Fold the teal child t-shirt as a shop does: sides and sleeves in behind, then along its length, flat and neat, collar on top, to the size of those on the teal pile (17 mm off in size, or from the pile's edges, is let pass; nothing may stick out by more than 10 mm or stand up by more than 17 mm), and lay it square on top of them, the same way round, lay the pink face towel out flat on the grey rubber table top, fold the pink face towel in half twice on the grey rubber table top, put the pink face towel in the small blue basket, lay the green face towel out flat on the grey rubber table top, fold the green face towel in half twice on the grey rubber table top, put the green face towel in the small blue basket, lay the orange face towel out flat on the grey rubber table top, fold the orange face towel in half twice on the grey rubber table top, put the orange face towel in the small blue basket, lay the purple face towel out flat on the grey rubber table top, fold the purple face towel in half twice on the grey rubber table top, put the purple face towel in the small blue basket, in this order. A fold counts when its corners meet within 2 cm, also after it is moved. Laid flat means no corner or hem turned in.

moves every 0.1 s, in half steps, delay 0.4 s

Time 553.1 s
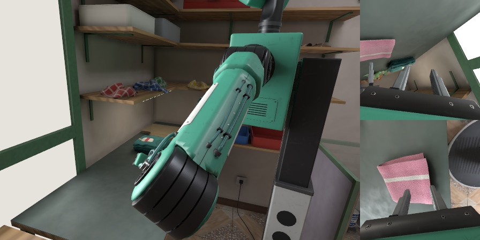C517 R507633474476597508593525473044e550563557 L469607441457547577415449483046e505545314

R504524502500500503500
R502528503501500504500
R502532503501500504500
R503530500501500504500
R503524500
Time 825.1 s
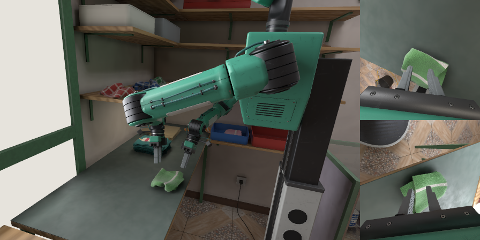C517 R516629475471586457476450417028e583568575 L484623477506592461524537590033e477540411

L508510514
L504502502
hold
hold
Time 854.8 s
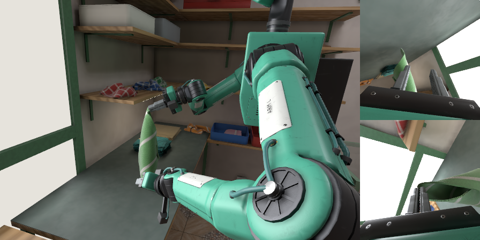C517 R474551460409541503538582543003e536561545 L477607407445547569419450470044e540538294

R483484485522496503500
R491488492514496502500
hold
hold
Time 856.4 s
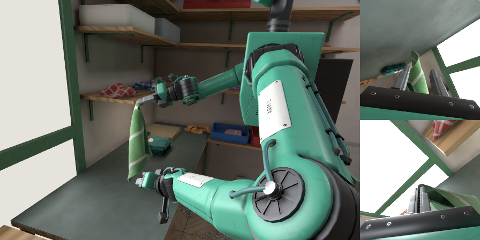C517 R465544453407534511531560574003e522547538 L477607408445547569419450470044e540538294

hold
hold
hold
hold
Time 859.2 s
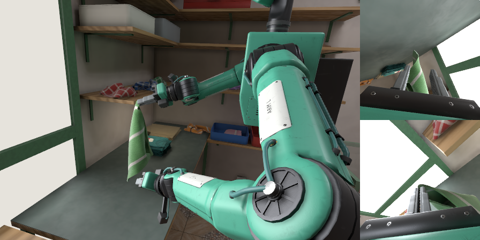C517 R465544453407534511531560574003e522547538 L477607408445547569419450470044e540538294

hold
hold
hold
R504498502504498499500
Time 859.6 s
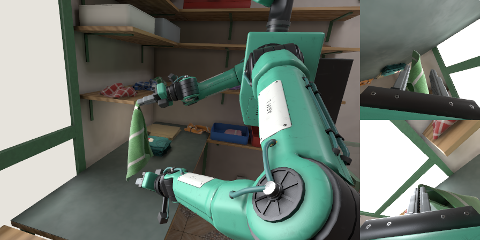C517 R465544453407534511531560574003e522547538 L477607408445547569419450470044e540538294

R504498502512496499500
R504496505520494497500
R504496505525492496500
R504498505525490496500
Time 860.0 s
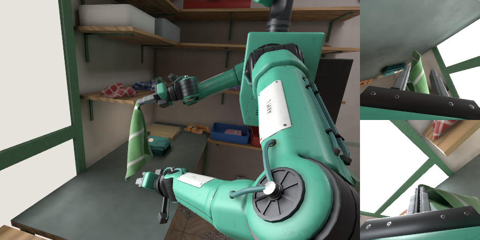C517 R465544453407534511531559574003e522547538 L477607408445547569419450470044e540538294

R504500505525490496500
R505496506526492495500
R505498506525492493500
R504498505524490494500
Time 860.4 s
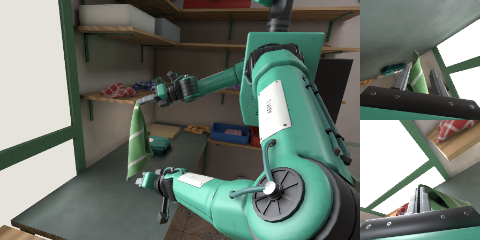C517 R465544454407535511528546584003e520543539 L477607408445547569419450470044e540538294

R504498505525490496500
R504496505526492495500
R504498505526492495500
R504498505525492496500
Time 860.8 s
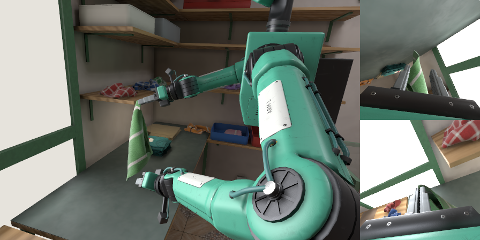C517 R465544454408536512523528593003e518537540 L477607408445547569419450470044e540538294

R505498506525490496500
R505496506525490496500
R504498505525492496500
R504498505526492495500
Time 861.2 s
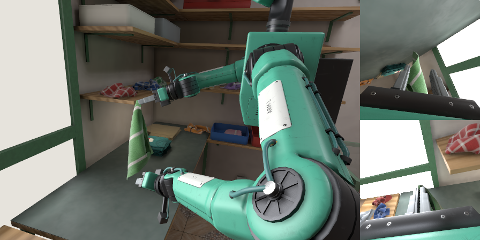C517 R465544455408537513517509598003e517531541 L477607408445547569419450470044e540538294

R505496504526490495500
R505496504524490494500
R504498505524490494500
R504498505525490496500
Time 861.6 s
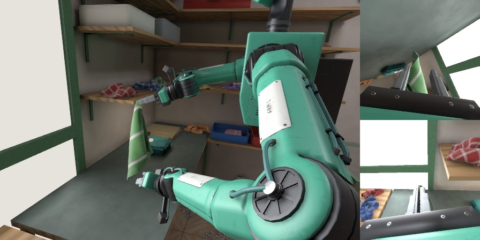C517 R465544456408537513511492599003e515525542 L477607408445547569419450470044e540538294

R504498505526490495500
R504498505525490493500
R504498505524492494500
R505498506525492496500
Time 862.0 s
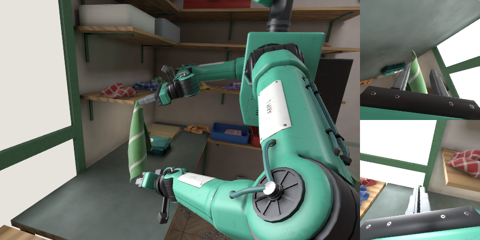C517 R466544457409539514502470595003e514519542 L477607408445547569419450470044e540538294

R504496505525490496500
R505498504525490493500
R505498504525490493500
R504498505524490494500
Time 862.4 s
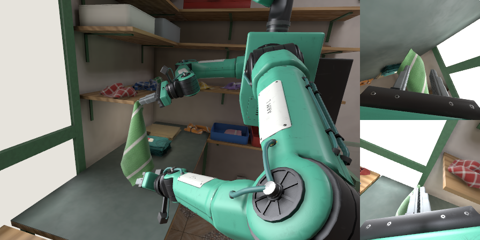C517 R466544457409539515494453588003e513513542 L477607408445547569419450470044e540538294

R504498505525490496500
R504496505526490495500
R505496504524490494500
R505498504519492495500
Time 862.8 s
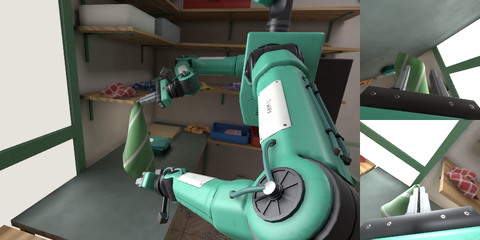C517 R466544458410540516486439578003e512506542 L477607408445547569419450470044e540538294

R505498504513496497500
R502498503506498498500
hold
hold
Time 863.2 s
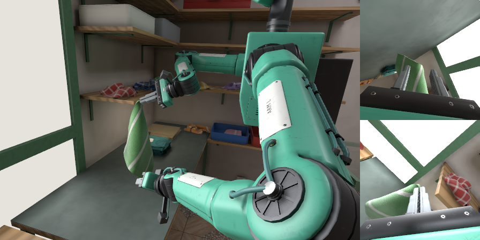C517 R466544459410541516477425562003e512500541 L477607408445547569419450470044e540538294

hold
hold
hold
R506498501
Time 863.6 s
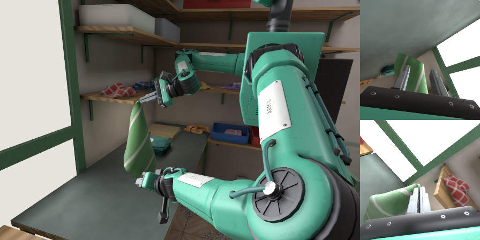C517 R466544459410541517475423559003e512498540 L477607408445547569419450470044e540538294

hold
hold
hold
hold
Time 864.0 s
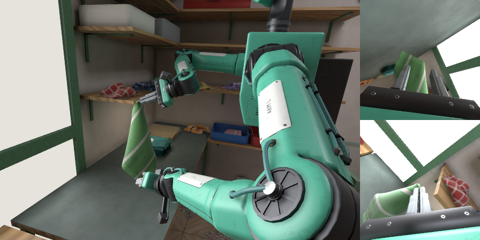C517 R466544459410541517475423559003e512498540 L477607408445547569419450470044e540538294

hold
hold
R504498502501500502500
hold
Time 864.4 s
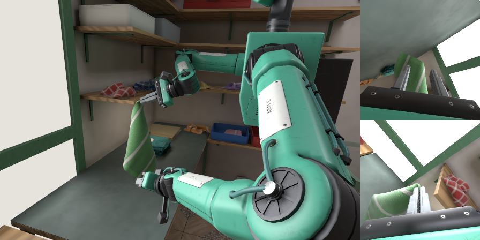C517 R467544459410541517475423559003e512498540 L477607408445547569419450470044e540538294

hold
hold
hold
hold
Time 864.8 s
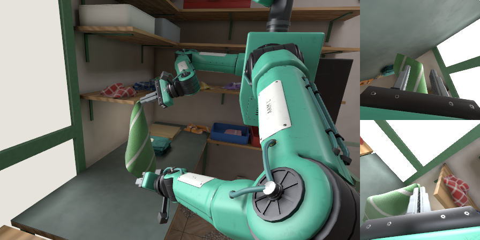C517 R467544459410541517476423559003e511498540 L477607408445547569419450470044e540538294

hold
R503498500494502502500
R503498500485506504500
R501498502479510506500
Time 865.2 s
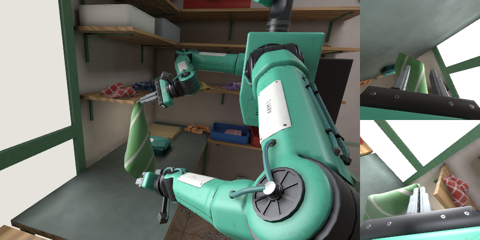C517 R467544459410541517476423558003e511498540 L477607408445547569419450470044e540538294

R501498502475512507500
R503498500472512507500
R504498499472512507500
R503498500473514508500
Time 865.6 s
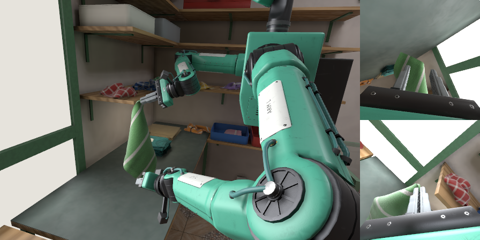C517 R467544459410540517479427565003e512499540 L477607408445547569419450470044e540538294

R503498500473514508500
R503500500471512508500
R503498500471512508500
R503498500473514508500
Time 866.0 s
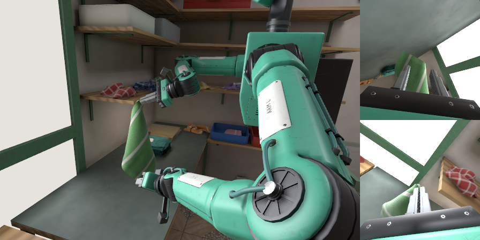C517 R466544459410540517489441580003e512506541 L477607408445547569419450470044e540538294

R503498500473514508500
R503500500472512507500
R501498502472512507500
R502498503473514508500
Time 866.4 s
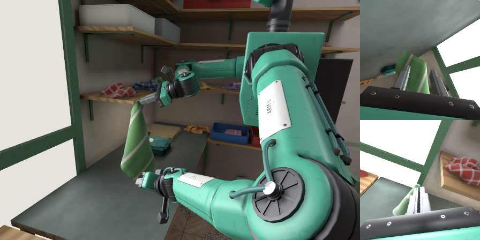C517 R466544458410539518500459591003e513513542 L477607408445547569419450470044e540538294

R504498502473514508500
R503498500473512508500
R503498500472512509500
R504500502471512508500
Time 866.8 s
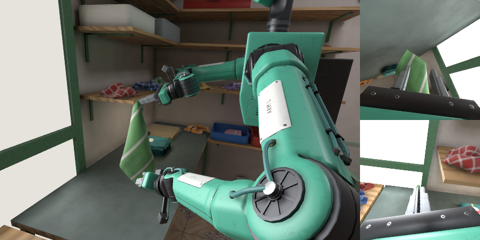C517 R466544458410538519511479597003e514520541 L477607408445547569419450470044e540538294

R504500502472512507500
R504498502473514508500
R504498502473514508500
R503498500473512508500
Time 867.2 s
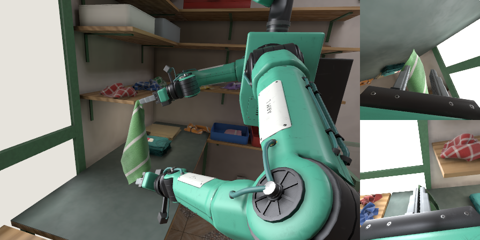C517 R466544458409537520521501598003e515527541 L477607407445547569419450470044e540538294

R503498500472512507500
R504498502472512509500
R504498502475512510500
R504500502484506505500
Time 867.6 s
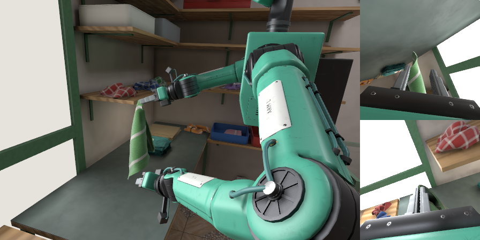C517 R466544458409537521530522593003e517534540 L477607408445547569419450470044e540538294

hold
hold
hold
R501498502488506504500
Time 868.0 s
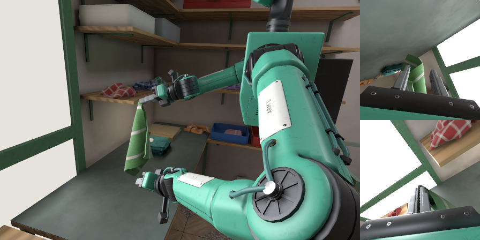C517 R466544458409536522536540584003e519540538 L477607408445547569419450470044e540538294

R501498502476512506500
R504498502473512508500
R504498502472512509500
R502498503472512509500
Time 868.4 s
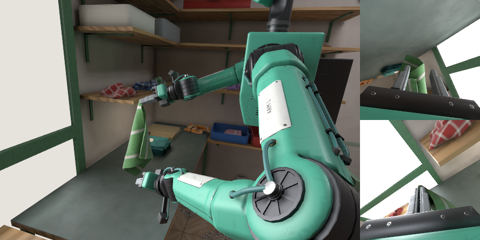C517 R466544458409536521536543582003e519541539 L477607408445547569419450470044e540538294

R502498503472512509500
R502498503472512509500
R504500502473512508500
R504500502473512508500
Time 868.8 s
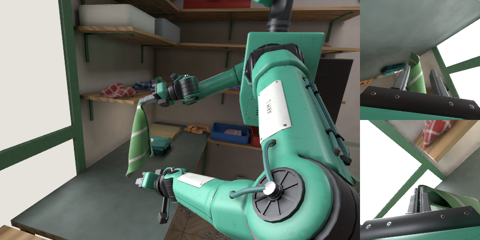C517 R466544458409536522540559570003e521547537 L477607408445547569419450470044e540538294

R501498502472512509500
R501498502472512509500
R502500503473512508500
R502500503473512508500
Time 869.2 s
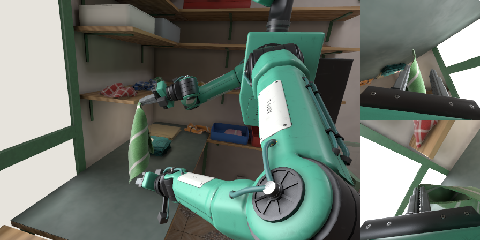C517 R466544459409535523542576550003e524553535 L477607408445547569419450470044e540538294

R502498503472512509500
R504498502472512509500
R504498502473512508500
R502500503473512508500
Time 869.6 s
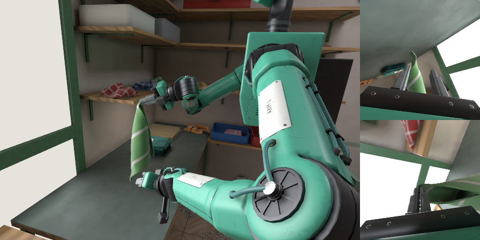C517 R466544459409535524541587528003e527559532 L477607408445547569419450470044e540538294

R502500503472512509500e512518486
R502500503472512509500
R502498503473512508500
R502500503473512508500
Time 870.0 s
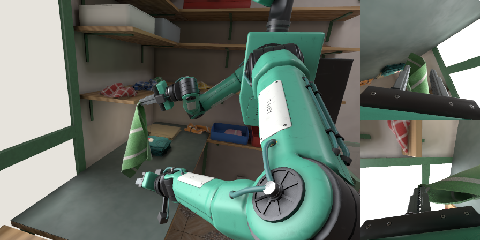C517 R466544459410535525537593506003e530564529 L477607408445547569419450470044e540538294

R502500503473512508500
R504498502478510507500
R504498502485506504500
R502498503492504503500
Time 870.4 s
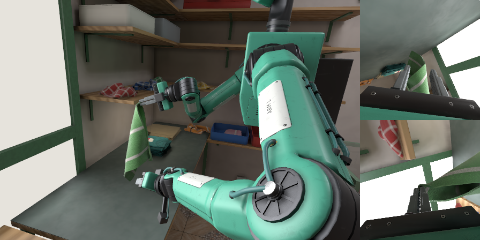C517 R465545459410535526531594483003e533569526 L477607408445547569419450470044e540538294

hold
R503498500500500500500
hold
hold
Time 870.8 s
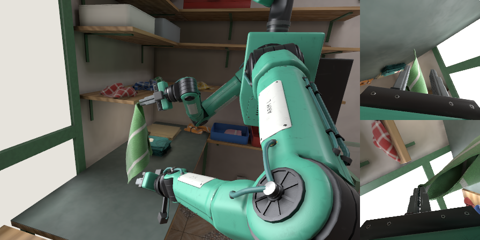C517 R465545460410535527526591468003e536572523 L477607407445547569419450470044e540538294

R504498502
hold
hold
hold
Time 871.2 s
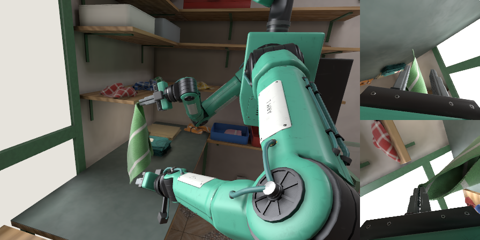C517 R465545460410535527525591467003e536573522 L477607408445547569419450470044e540538294

hold
hold
hold
hold
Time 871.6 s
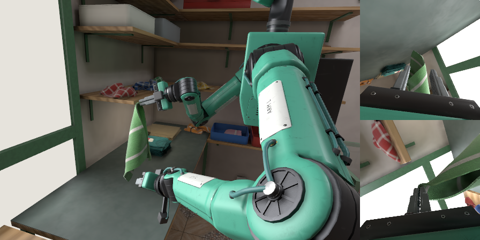C517 R465545460410535527526591467003e536573522 L477607408445547569419450470044e540538294

hold
hold
hold
hold
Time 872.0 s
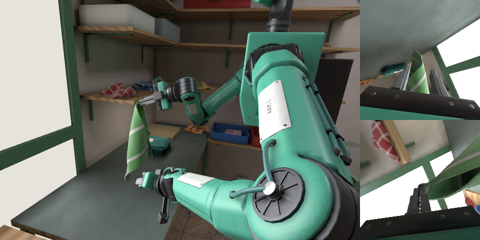C517 R465545460410535527526591467003e536573522 L477607408445547569419450470044e540538294

hold
hold
hold
hold
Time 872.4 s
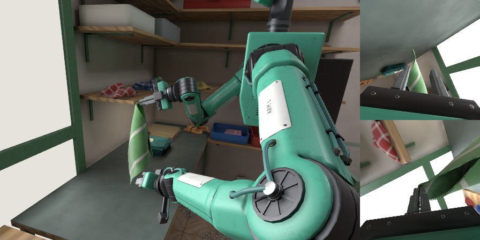C517 R465545460410535527526591467003e536573522 L477607408445547569419450470044e540538294

hold
hold
hold
hold
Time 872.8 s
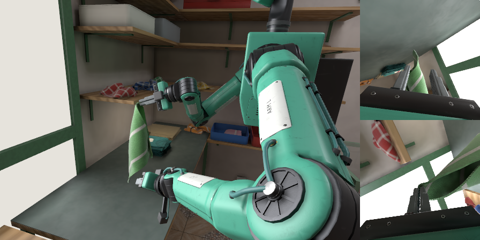C517 R465545460410535527526591467003e536573522 L477607408445547569419450470044e540538294

hold
hold
hold
hold
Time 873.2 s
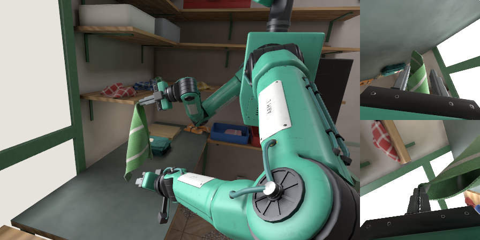C517 R465545460410535527526591467003e536573522 L477607408445547569419450470044e540538294

hold
hold
hold
hold
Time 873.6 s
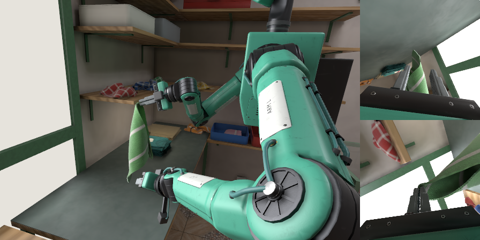C517 R465545460410535527526591467003e536573522 L477607408445547569419450470044e540538294

hold
hold
hold
hold
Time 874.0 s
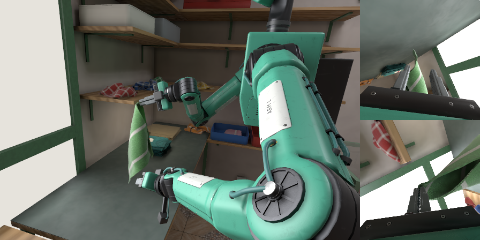C517 R465545460410535527526591467003e536573522 L477607408445547569419450470044e540538294

hold
hold
hold
hold
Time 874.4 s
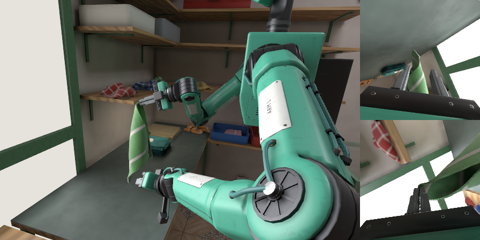C517 R465545460410535527526591467003e536573522 L477607408445547569419450470044e540538294

hold
hold
hold
hold
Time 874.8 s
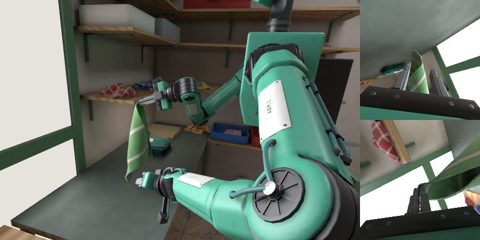C517 R465545460410535527526591467003e536573522 L477607408445547569419450470044e540538294

hold
hold
hold
hold
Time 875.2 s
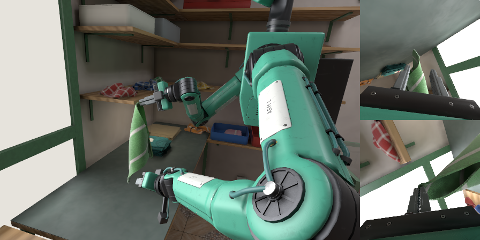C517 R465545460410535527526591467003e536573522 L477607408445547569419450470044e540538294

hold
hold
hold
hold
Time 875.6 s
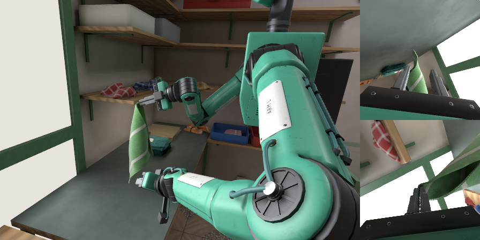C517 R465545460410535527526591467003e536573522 L477607408445547569419450470044e540538294

L512494519504494499500
L523490536509488498500
L533488553514482499500
L536488563517476499497
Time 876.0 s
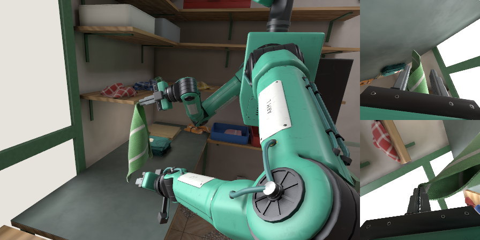C517 R465545460410535527526591467003e536573522 L477607408445547569419450470044e540538294

L534488567517474499500
L532490567517474499500
L525492564520474500500e560596567
L521492562520474500496
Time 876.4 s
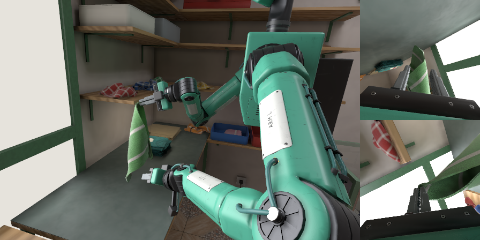C517 R465545460410535527526591467003e536573522 L482605416438542567422454457044e544546297

L517494561521476501500
L515496559521476501500
L511496557521476501500
L509498554521478501500
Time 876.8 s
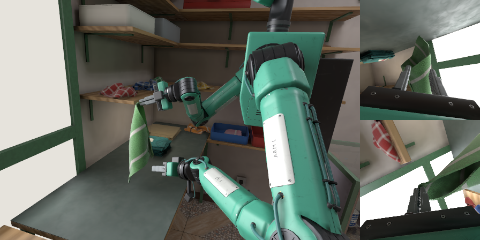C517 R465545460410535527526591467003e536573522 L487603428428535559431461439041e557568309

L505498542517482502500e542538574
L502498529511488501500e522524548
L501500514
L502500503502498499500
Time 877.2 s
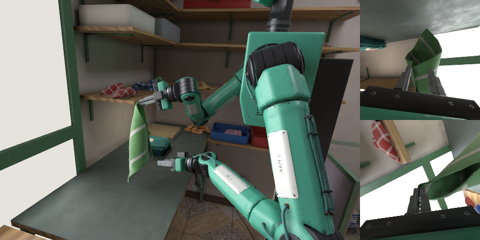C517 R465545460410535527525591467003e536573522 L490603443416524549446473420037e573585329

hold
hold
hold
hold
